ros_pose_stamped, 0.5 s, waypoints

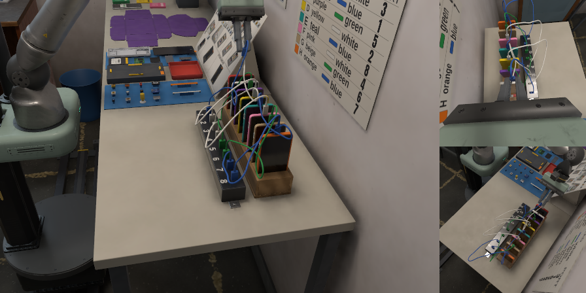R 619 -240 250, -2 -58 -82, -100 1 2, 11. Base. Camera 335 -1148 621, 20 78 -59, 97 -22 4
pose: {position: {x: 0.6194, y: -0.2401, z: 0.2500}, orientation: {x: 0.674, y: -0.674, z: 0.205, w: 0.223}}
gripper: {position: 0.0110}
base: {forward: 0.0000, left: 0.0000, turn_left: 0.000}

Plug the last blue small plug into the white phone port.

pose: {position: {x: 0.6275, y: -0.2433, z: 0.1947}, orientation: {x: 0.662, y: -0.664, z: 0.246, w: 0.245}}
gripper: {position: 0.0003}
base: {forward: 0.0001, left: 0.0001, turn_left: 0.000}
